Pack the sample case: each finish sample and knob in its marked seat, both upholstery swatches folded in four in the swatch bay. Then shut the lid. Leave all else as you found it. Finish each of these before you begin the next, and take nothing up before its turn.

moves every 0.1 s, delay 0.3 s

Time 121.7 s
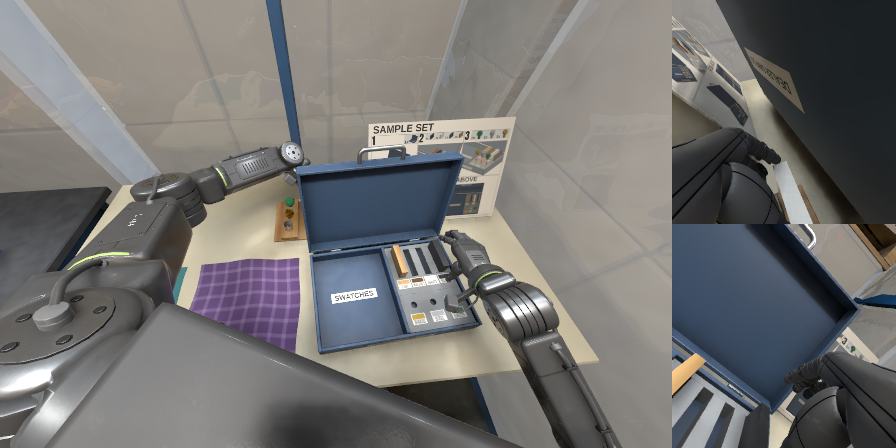C553 R565621312502592539499461592080t513490603i518589604m503590605r489590602l476588586e593616208 L493633351505584446400500491057t513508604i512412604m505463555r492465549l481466544e423580318 E519553

Lt500501500r500500502
L500497499m500500502l500500501
L498486503501499499500l500500501
L497476507504499499500r500501501
L493478510510499497500e486486498
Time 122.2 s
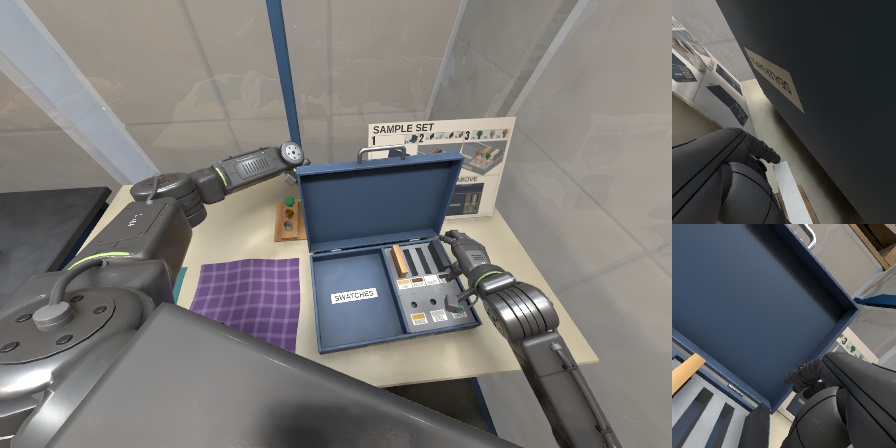C553 R565621312502592539499461592080t513490603i518589604m503590605r489590602l476588586e593616208 L493633351505584446400500491060t513510603i512411604m505464561r492465553l482467548e423580318 E519553

L491486509516498496500
L489494509521497494500r500501501
L488497508523497494500
L488498508523497494500
L488498508523497494500l500501501
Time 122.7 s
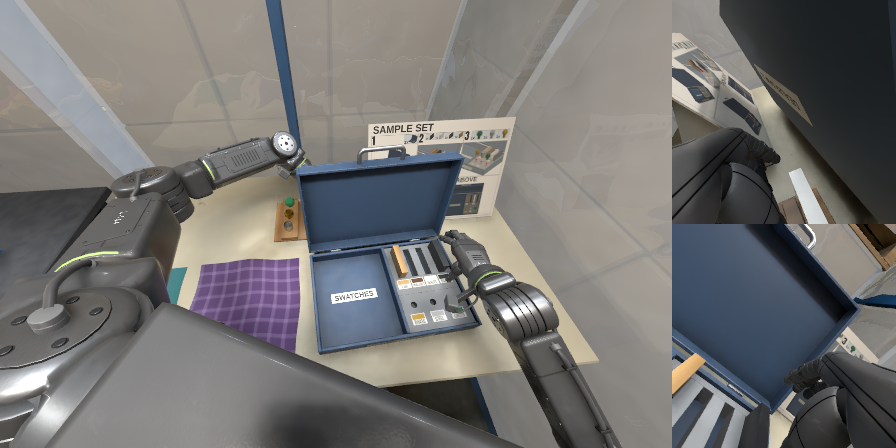C553 R565621312501592539499461592080t513490603i518589604m503590605r489590602l476588586e593616208 L491626355509590458401505489060t513510603i512411604m505463562r492466554l482467549e418576318 E519553

L488499508523497493500
L488499508523497493500
L489499507521497494500
L490500506519498495500
L492500505515498496500
